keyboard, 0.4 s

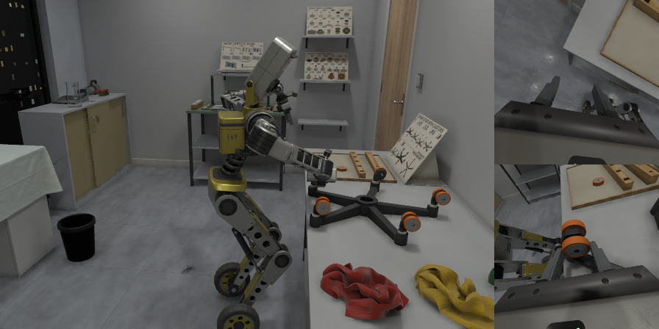R 303 551 1490, 11 53 84, 99 0 -13, 49. L 253 452 2217, 37 93 4, 12 0 -99, 62. Base. Camera 634, 0 31 95, 100 0 0

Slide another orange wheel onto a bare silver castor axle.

R> d1 w8 x10
